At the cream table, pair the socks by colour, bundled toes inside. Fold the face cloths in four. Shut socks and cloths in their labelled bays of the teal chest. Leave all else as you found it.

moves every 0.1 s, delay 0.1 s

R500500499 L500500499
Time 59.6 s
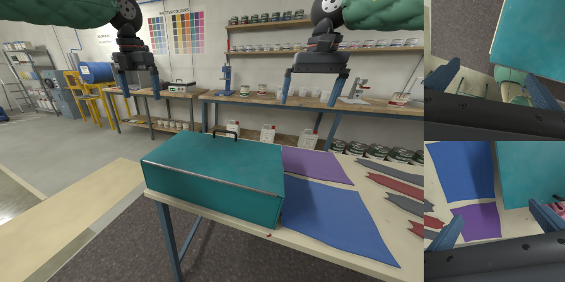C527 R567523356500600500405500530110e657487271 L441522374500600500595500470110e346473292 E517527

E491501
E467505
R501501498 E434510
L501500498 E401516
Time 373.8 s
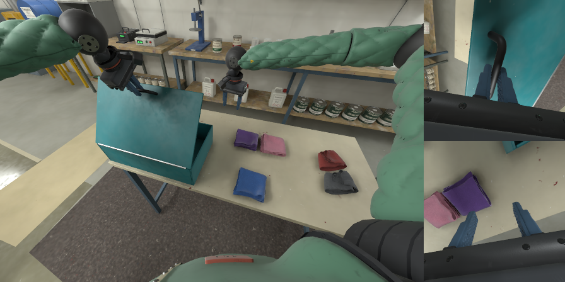C546 R523601408500600500413500550060e634522353 L432565378513590542472544415012e321532286 E488546

hold
hold
hold
L499500495
L498499492498500499500
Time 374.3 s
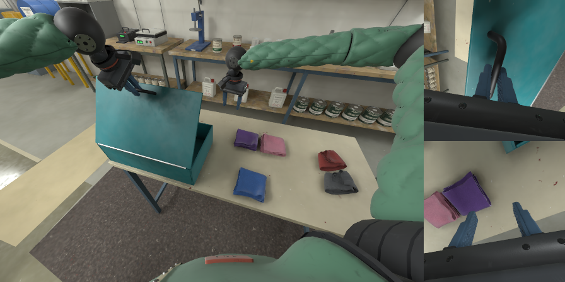C546 R523601408500600500413500550060e634522353 L432564376513590543472545415012e320532285 E488546

L497497489497500500500
L496496486497500500500
L495495483497499500500
L494495480496499500500
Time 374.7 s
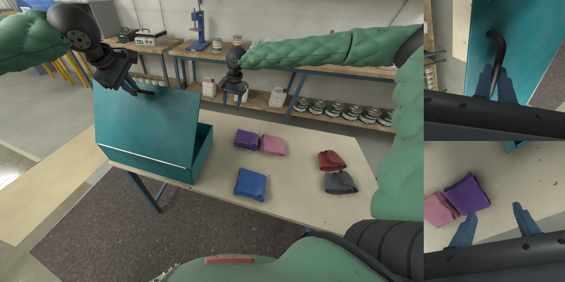C546 R523601408500600500413500550060e634522353 L431563373513590541472543414012e319531283 E488546

L494495480496500500500
L494496479496500500500
L494497480497499500500
L494498479497499500500
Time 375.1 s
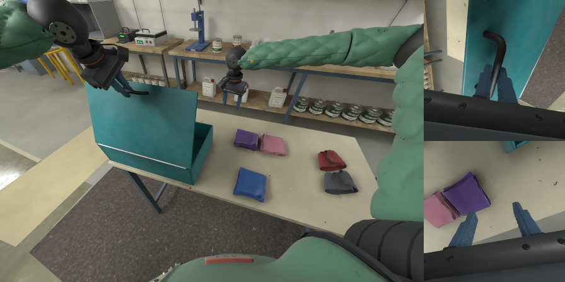C546 R523601408500600500413500550060e634522353 L428560366512592537471539413012e317530278 E488546

L494498479496499500500
L494499479496499500500
L494500479496499501500e495497489
L494500479496499501500e496496489
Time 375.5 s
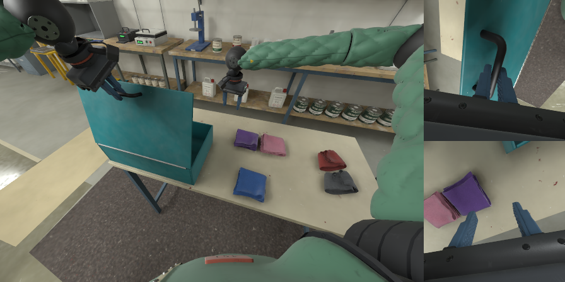C546 R523601408500600500413500550060e634522353 L426558358511593534471536411012e315530273 E488546

L494501479495499501500
L494501478495500500500
L494502478495500500500
L494502479495499501500
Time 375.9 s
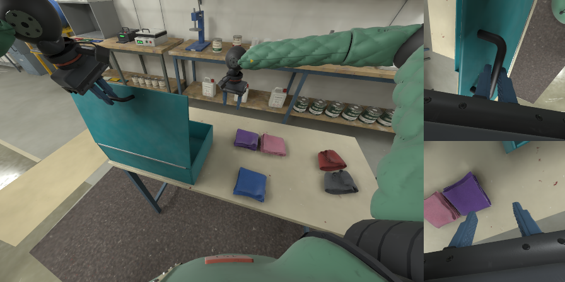C546 R523601408500600500413500550060e634522353 L423557349509595529470531410012e313529268 E488546

L495502481495499501500
L496502484496499500500
L497502487496499500500
L498502491
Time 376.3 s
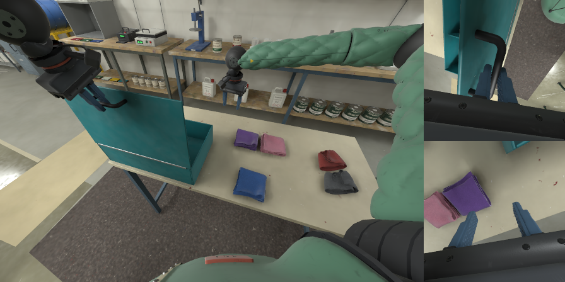C546 R523601408500600500413500550060e634522354 L421558342508597524470525408012e311529264 E488546

L499501495
hold
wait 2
L500501497
L499501496499499500500
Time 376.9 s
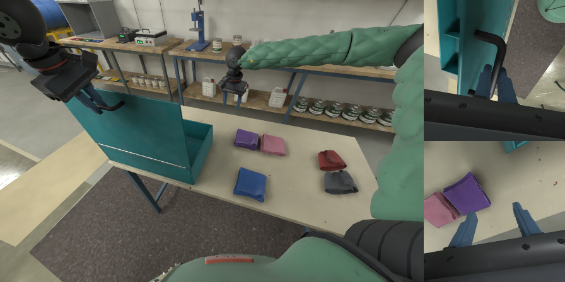C546 R523601409500600500413500550060e634522354 L420558340507597522470523408012e311529263 E488546

L499501494498499500500
L499502493
L499502493498499500500
L499502492
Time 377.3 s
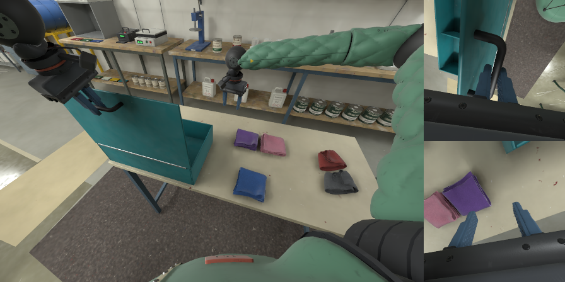C546 R523601408500600500413500550060e634522354 L419558338507598521470522407012e311529262 E488546

L499502492498498500500
L501500500500500500500
L502500503500500499500
hold
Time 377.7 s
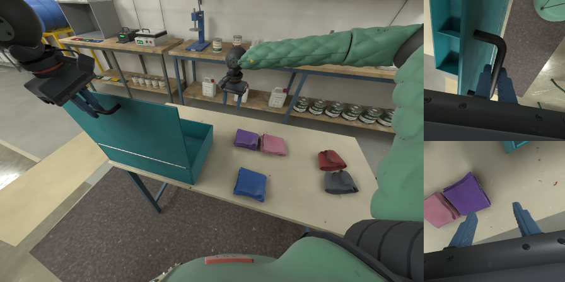C546 R523601409500600500413500550060e634522354 L419559336506598520469521407012e311530262 E488546

L501501499500499500500
hold
hold
L501501499499498500500
L500501498
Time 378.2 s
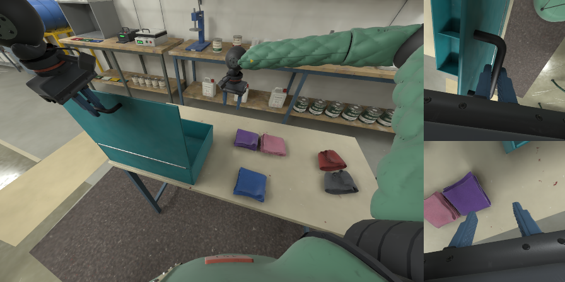C546 R523601409500600500413500550060e634522354 L419559337507598519469520407012e311530262 E488546

L500501496
L499502494
L499502493498498499500
L499502493
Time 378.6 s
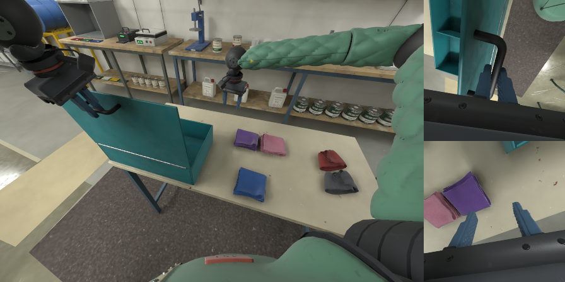C546 R523601408500600500413500550060e634522354 L419559336506598519470520407012e311530261 E488546

L500502493
L499503493499499500500
L501500500500500500500
L502500502500499500500
